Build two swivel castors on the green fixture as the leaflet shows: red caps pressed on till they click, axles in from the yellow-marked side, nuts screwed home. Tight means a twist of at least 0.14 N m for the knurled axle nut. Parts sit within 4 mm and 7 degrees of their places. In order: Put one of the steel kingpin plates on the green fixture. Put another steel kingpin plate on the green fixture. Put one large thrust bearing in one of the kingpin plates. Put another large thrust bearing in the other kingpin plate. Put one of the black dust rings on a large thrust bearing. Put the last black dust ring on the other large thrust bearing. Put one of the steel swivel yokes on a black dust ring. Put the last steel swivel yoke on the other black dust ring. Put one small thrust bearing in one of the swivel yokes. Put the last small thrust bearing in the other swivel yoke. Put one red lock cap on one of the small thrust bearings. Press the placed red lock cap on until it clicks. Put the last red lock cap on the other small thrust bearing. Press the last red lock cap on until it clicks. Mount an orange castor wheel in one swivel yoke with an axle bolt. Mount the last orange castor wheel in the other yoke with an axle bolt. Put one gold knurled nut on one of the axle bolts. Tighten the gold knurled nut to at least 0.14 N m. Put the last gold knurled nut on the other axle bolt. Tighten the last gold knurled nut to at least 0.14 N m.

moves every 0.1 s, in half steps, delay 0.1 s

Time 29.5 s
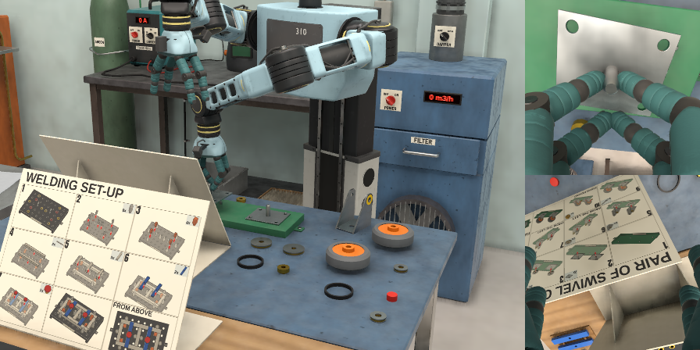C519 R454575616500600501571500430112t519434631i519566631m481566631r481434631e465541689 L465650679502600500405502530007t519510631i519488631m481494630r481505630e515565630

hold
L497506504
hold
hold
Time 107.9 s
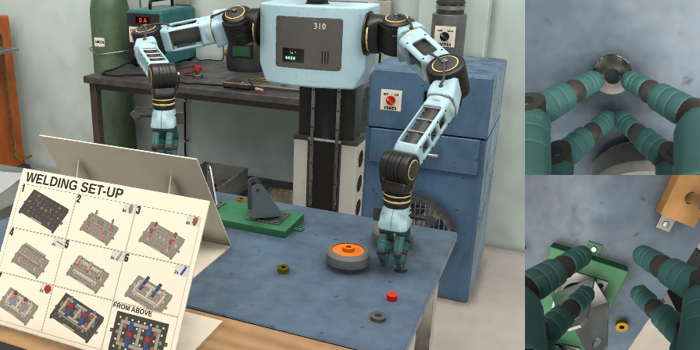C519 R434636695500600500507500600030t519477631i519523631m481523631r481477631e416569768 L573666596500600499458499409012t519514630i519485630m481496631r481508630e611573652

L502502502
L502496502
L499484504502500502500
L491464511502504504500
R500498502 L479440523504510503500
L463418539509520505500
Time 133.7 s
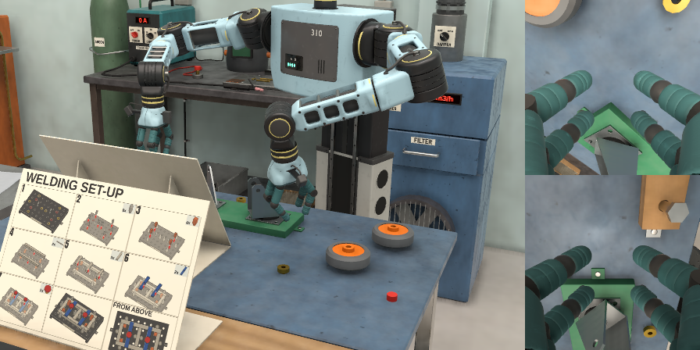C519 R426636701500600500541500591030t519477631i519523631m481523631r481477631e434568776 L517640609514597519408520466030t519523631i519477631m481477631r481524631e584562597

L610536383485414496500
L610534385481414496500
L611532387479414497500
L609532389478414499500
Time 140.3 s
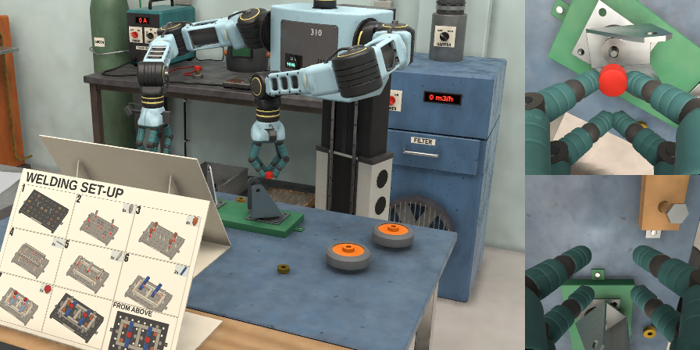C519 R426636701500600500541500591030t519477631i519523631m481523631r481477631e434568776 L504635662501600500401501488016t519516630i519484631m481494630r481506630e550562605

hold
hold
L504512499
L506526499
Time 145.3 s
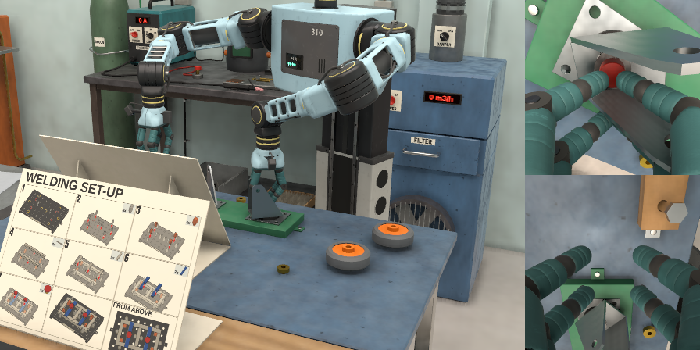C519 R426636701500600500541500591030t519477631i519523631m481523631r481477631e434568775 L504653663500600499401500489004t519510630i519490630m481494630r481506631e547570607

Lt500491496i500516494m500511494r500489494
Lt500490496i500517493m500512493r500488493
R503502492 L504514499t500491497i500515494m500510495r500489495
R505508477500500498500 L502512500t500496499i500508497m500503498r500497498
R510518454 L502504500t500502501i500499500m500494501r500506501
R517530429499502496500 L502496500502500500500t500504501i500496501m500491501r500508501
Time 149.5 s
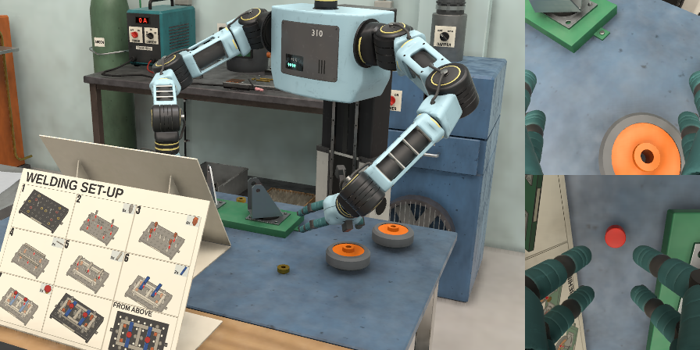C519 R441654654500600500541500591030t519477631i519523631m481523631r481476631e437586729 L539645605481557580597501523112t519566631i519434631m481434631r481565631e599570601

hold
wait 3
L501498504
R499498504 L499498506
hold
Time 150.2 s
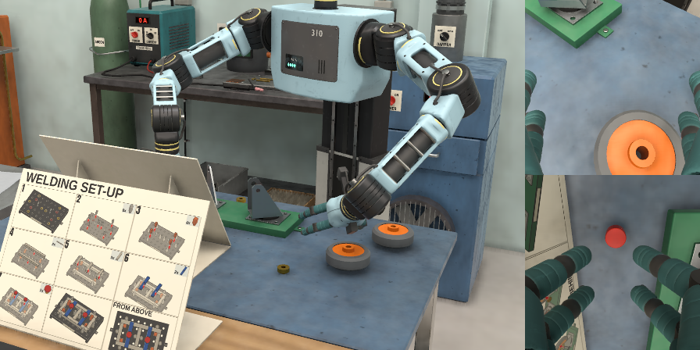C519 R441654654500600500541500591030t519477631i519523631m481523631r481476631e437586729 L539645604478557580596500526112t519566631i519434631m481434631r481565631e600570601

hold
L499498504
hold
R500500502
hold
R500504502
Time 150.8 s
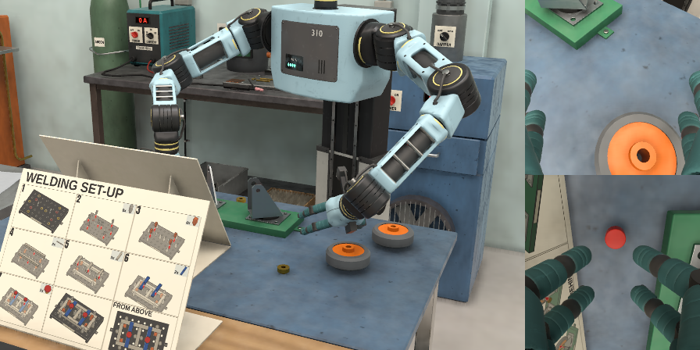C519 R441654654500600500541500591030t519477631i519523631m481523631r481476631e437586729 L539645605478557580596500526112t519566631i519434631m481434631r481565631e600570601

R502514504
R504528503
R506544503
R506550503498502500500
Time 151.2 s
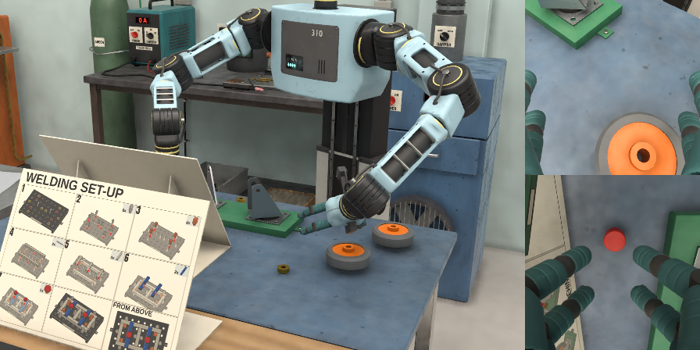C519 R441657654500600500541500591030t519477631i519523631m481523631r481476631e437587729 L539645605478557580597500526112t519566631i519434631m481434631r481565631e600570601

R506548503
R504540503
R502528504
R501518504t500506500i500495500m500494500r500505500
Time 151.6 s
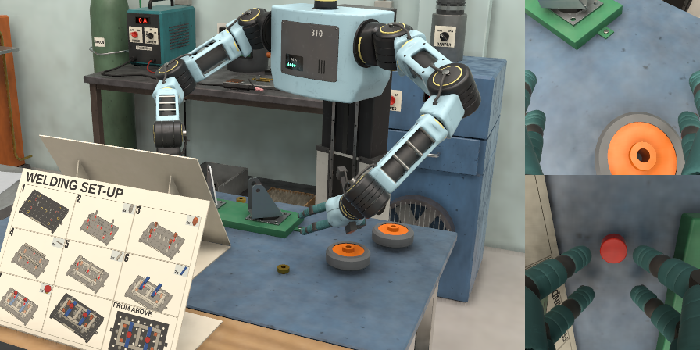C519 R442665654500600500542500591030t519477631i519523631m481523631r481476631e439590728 L539645605478557580597500526112t519566631i519434631m481434631r481565631e600570601

R501510504
Rt500506500r500505500
R500502502t500506500i500495500m500494500r500505500
R500502502500500500500t500506500i500495500m500494500r500505500
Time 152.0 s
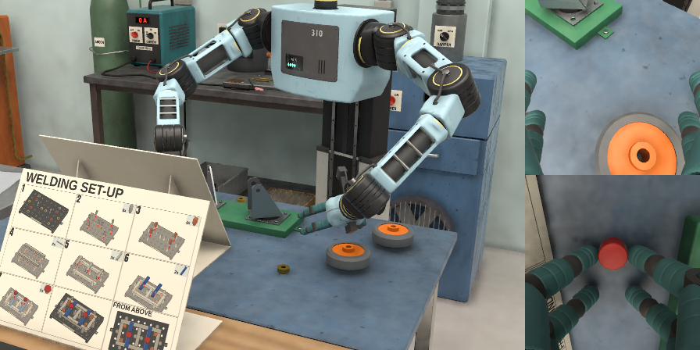C519 R442667654500600500542500591020t519482631i519519631m481518631r481481631e440591728 L539645605478557580596500526112t519566631i519434631m481434631r481565631e600570601

Rt500501500i500501500r500505500
Rm500494500r500505500
Ri500500499m500494500r500505500
Rr500505500
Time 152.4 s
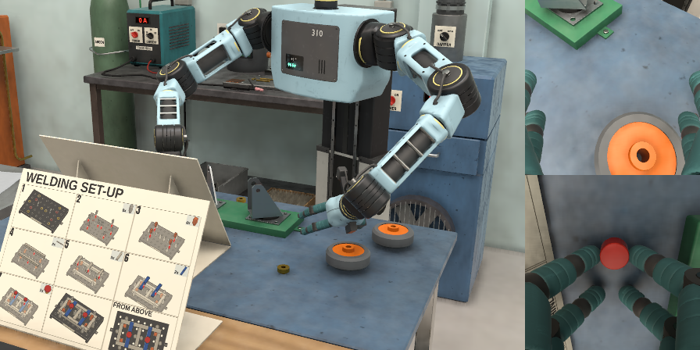C519 R442667654500600500542500591020t519484632i519520631m481512631r481486631e440591728 L539645605478557580596500526112t519566631i519434631m481434631r481565631e600570601

Rm500495500r500505500
Rm500495500r500505500 L500498502
Rr500505500
Rt500503499i500498499m500498499r500502499
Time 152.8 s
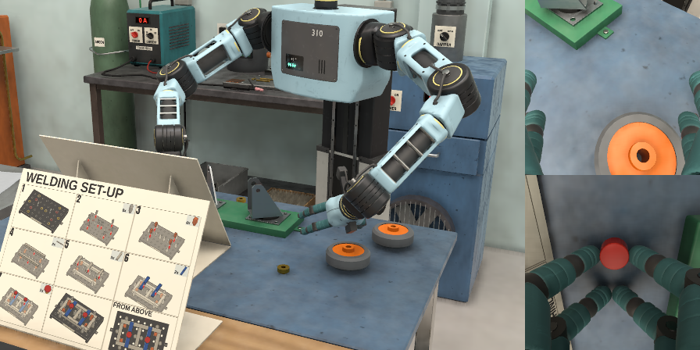C519 R442667654500600500542500591020t519483632i519520631m481507631r481491631e440591728 L539645605478557580597500526112t519566631i519434631m481434631r481565631e600570601

Rt500506498i500493498m500495497r500506497
Rt500509496i500488496m500490494r500510494
Rt500509497i500486496m500488494r500512494
R500500502
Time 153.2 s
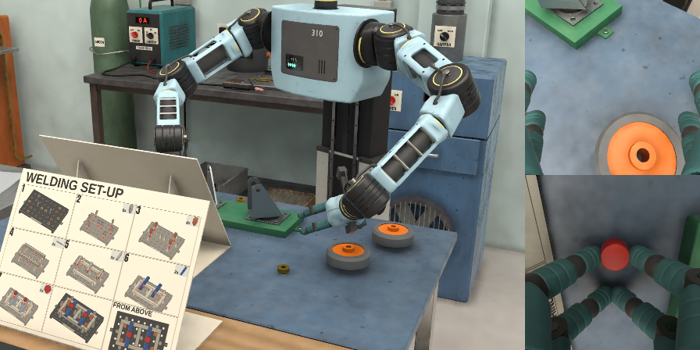C519 R442667654500600500542500591017t519486630i519519630m481505630r481494630e440591728 L539645605478557580597500526112t519566631i519434631m481434631r481565631e600570601

R498496502t500507498i500487496
R500490502
R505474505500494500500
R516456512500486500500
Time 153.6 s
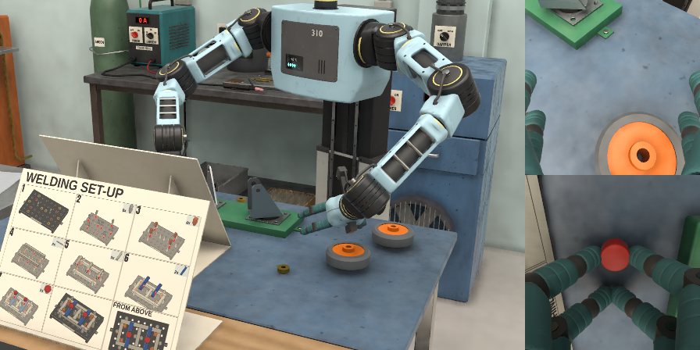C519 R442667654500600500542500591016t519486631i519518631m481505630r481494630e440591728 L539645605478557580597500526112t519566631i519434631m481434631r481565631e600570601

R529432523502474500500
R546412532502462498500
R560396547502450498500
R574390559502440498500
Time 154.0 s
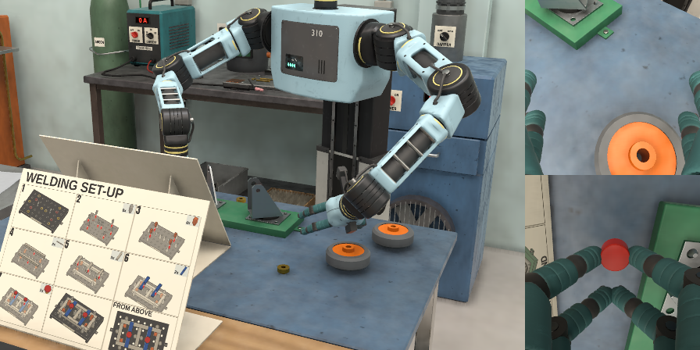C519 R448655657500600500527500596016t519486631i519518631m481505630r481494630e437587731 L539645605478557580596500526112t519566631i519434631m481434631r481565631e600570601

R578398575502438498500
R577412585502440500500
R567438586500448500500e482468551
R554462578500456500500
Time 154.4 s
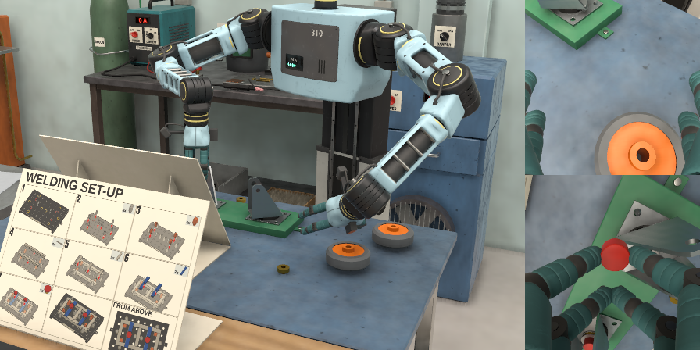C519 R460639669500600499494501600016t519486631i519518631m481505630r481494630e433581740 L539645605478557580597500526112t519566631i519434631m481434631r481565631e600570601

R536486558502470498500
R519500538504482498500
R508506519
hold
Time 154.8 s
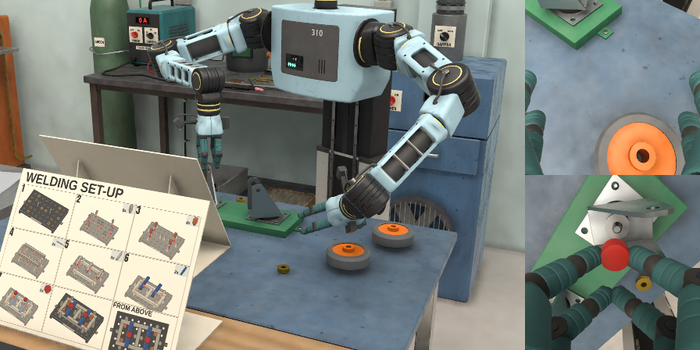C519 R466636678500600499477501597016t519486631i519518631m481505630r481494630e431578746 L539645605478557580596500526112t519566631i519434631m481434631r481565631e600570601

R502502504
hold
hold
R501512504
R501526504
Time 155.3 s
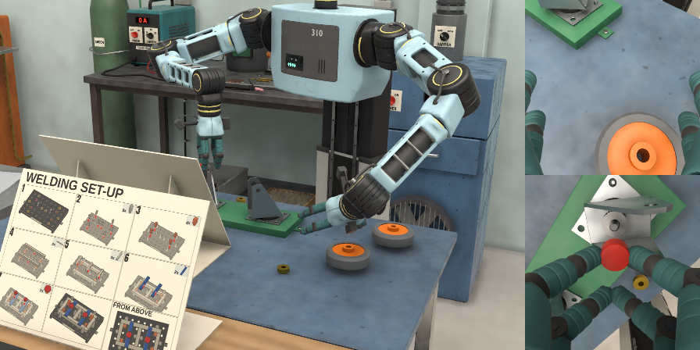C519 R466636678500600500476500597016t519486631i519518631m481505630r481494630e431578746 L539645605478557580597500526112t519566631i519434631m481434631r481565631e600570601

R501548504
R500564502498498500500
R500572502
R500566502
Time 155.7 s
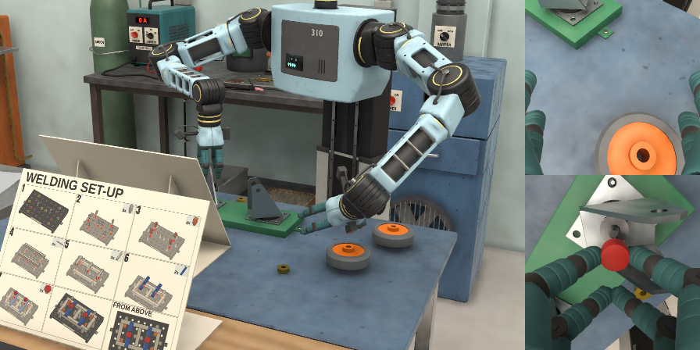C519 R466645678500600500476500597016t519486631i519518631m481505630r481494630e432581746 L539645605478557579596500526112t519566631i519434631m481434631r481565631e600570601

R501552504
R501536504
R500526502
R500520502
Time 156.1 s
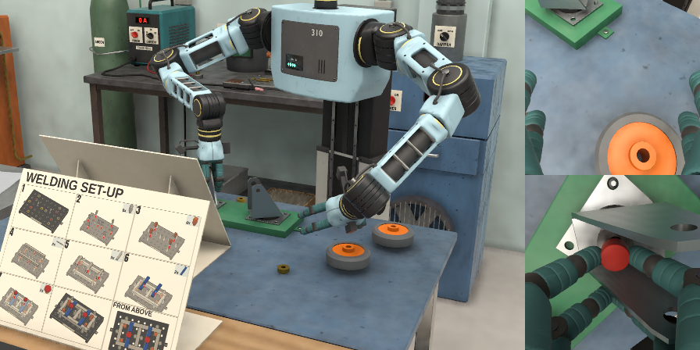C519 R466653678500600500476500597016t519486631i519518631m481505630r481494630e433584746 L539645605478557579596500526112t519566631i519434631m481434631r481565631e600570601

R500516502
R500512502
hold
hold
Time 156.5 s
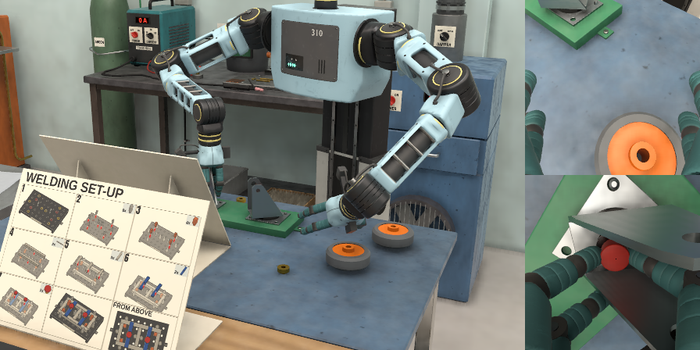C519 R466656678500600500475500597016t519486631i519518631m481505630r481494630e434585746 L539645605478557580596500526112t519566631i519434631m481434631r481565631e600570601

hold
Rt500505498i500490496m500492496r500508496
Rt500502500i500497499m500497499r500503499
Rt500499500i500501500m500501500r500499500
Rt500497500i500503500m500503500r500497500
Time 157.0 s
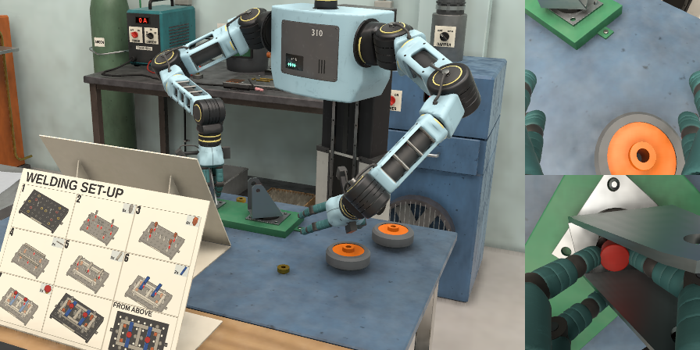C519 R466656678500600500475500597016t519486631i519518630m481505630r481494630e434586746 L539645605478557580596500526112t519566631i519434631m481434631r481565631e600570601

Rt500495500i500505500m500505500r500495500
Rt500492500i500508500m500513500r500488500
Rt500496500i500505500
Ri500499500m500510500
